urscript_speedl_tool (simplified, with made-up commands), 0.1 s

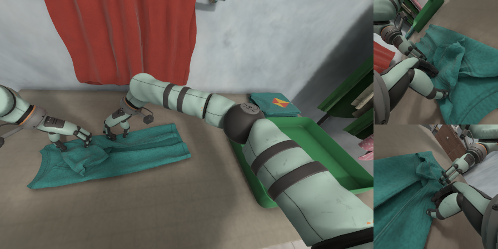R -179 424 336, 0 100 0, -95 0 -31, 19, tips 12 24 104, 18 56 105, 4 56 105. L -297 423 283, 1 100 0, -95 0 -32, 46, tips 13 -10 104, 18 -68 105, 4 -68 105. Base. Head -21 24. Camera 1160, 10 70 70, 99 -13 0

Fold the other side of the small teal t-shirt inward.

right: speedl(in_tool([0.000, 0.000, -0.028, 0.00, 0.00, 0.00]), a=5)
right: rq_move(193)
right: set_thumb([0.000, 0.000, 0.000])
right: set_index([0.000, 0.000, 0.000])
right: set_middle([0.000, 0.000, 0.000])
left: speedl(in_tool([0.000, 0.000, 0.000, 0.00, 0.00, 0.00]), a=5)
left: rq_move(108)
left: set_thumb([0.000, 0.000, 0.000])
left: set_index([0.000, 0.000, 0.000])
left: set_middle([0.000, 0.000, 0.000])
set_base([0.000, 0.000, 0.00])
set_head([0.00, 0.00])
